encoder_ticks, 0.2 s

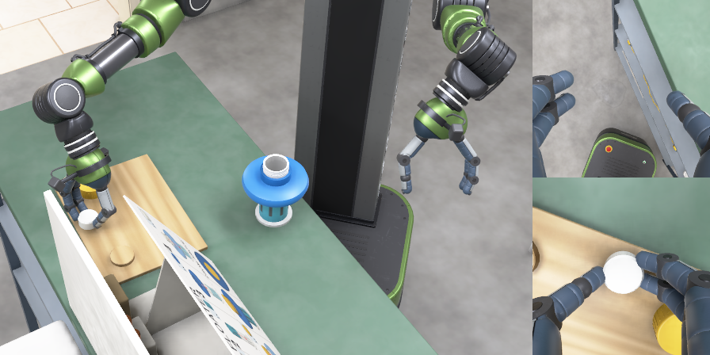R joints 23 29 56 41 -80 80, 657 -384 931, 16 -6 -98, -37 -93 0, 27, tips 0 -22 145, 12 21 147, -12 23 147. L joints 9 -2 119 36 -85 95, 547 235 1071, 45 13 -88, 29 -96 0, 86, tips 0 52 145, 12 -51 147, -12 -51 147. Torso joints 782. Base. Camera 1631 163 2145, -68 -15 -72, -23 97 3
2306,2383,2687,2515,1141,2953,27,0,-22,145,12,21,147,-12,23,147,2147,2026,3400,2459,1085,3129,86,0,52,145,12,-51,147,-12,-51,147,782,0,0,2048

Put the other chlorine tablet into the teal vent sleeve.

2304,2367,2757,2511,1101,2987,12,0,-11,141,12,11,143,-12,12,144,2147,2026,3401,2459,1085,3129,86,0,53,145,12,-51,147,-12,-51,147,783,0,0,2048
